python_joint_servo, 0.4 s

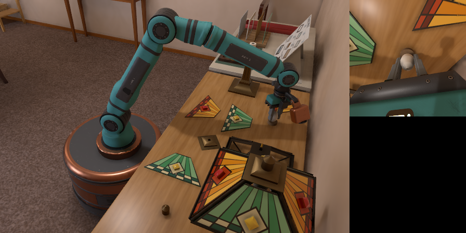R joints -31 23 89 0 68 62, 748 420 38, 0 0 -100, 51 86 0, 32. Base. Camera 1061 -620 809, -53 58 -62, 74 68 1
arm.servo_j([-0.550, 0.405, 1.546, -0.003, 1.184, 1.085])
arm.gripper.move(0.032)
base.move(0.000, 0.000, 0.000)

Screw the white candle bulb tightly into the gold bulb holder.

arm.servo_j([-0.564, 0.372, 1.496, -0.004, 1.271, 0.984])
arm.gripper.move(0.028)
